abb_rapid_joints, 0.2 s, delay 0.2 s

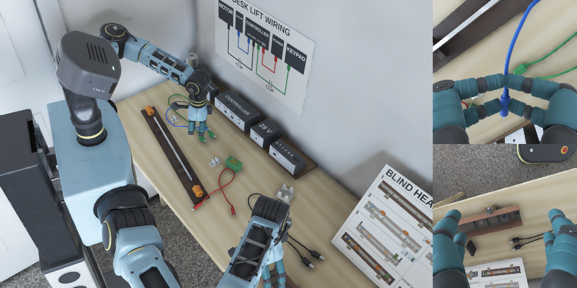R joints -20 96 24 131 97 -89 -47, 352 -320 193, 0 0 -100, 0 100 0, 112, tips 19 -66 131, 19 66 131, -19 66 131, -19 -66 131. L joints 98 69 -115 116 -95 75 110, 406 290 82, -3 2 -100, 46 89 0, 0, tips 19 5 107, 19 -6 106, -19 -11 107, -19 11 107. Torso joints 659. Base. Camera 64 -739 1142, 26 64 -72, 93 -37 0
T_ROB_R: MoveAbsJ [-20.2,96.4,23.8,130.7,96.7,-88.6,-46.9], vmax, fine, tool0;
T_ROB_R: g_MoveTo 111.7;
T_ROB_R: Set_thumb [18.6,-65.9,131.1];
T_ROB_R: Set_index [18.6,65.8,131.2];
T_ROB_R: Set_middle [-18.6,65.8,131.2];
T_ROB_R: Set_ring [-18.6,-65.7,131.2];
T_ROB_L: MoveAbsJ [97.9,69.0,-114.6,116.5,-94.8,74.9,110.1], vmax, fine, tool0;
T_ROB_L: g_MoveTo 0.0;
T_ROB_L: Set_thumb [18.5,5.4,106.8];
T_ROB_L: Set_index [18.6,-5.6,106.4];
T_ROB_L: Set_middle [-18.6,-10.5,107.1];
T_ROB_L: Set_ring [-18.6,10.6,107.3];
Set_torso [658.8];
Set_base [0.0,0.0,0.0];

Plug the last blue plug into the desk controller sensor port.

T_ROB_R: MoveAbsJ [-20.2,96.5,23.7,130.7,96.8,-88.6,-46.9], vmax, fine, tool0;
T_ROB_R: Set_index [18.6,65.7,131.2];
T_ROB_R: Set_middle [-18.6,65.7,131.2];
T_ROB_L: MoveAbsJ [98.3,69.5,-114.3,116.3,-94.2,75.6,114.5], vmax, fine, tool0;
T_ROB_L: g_MoveTo 0.3;
T_ROB_L: Set_thumb [18.4,-3.0,100.4];
T_ROB_L: Set_index [18.6,7.4,94.2];
T_ROB_L: Set_middle [-18.6,4.3,95.5];
T_ROB_L: Set_ring [-18.6,-3.7,95.2];
Set_base [0.1,0.0,0.0];
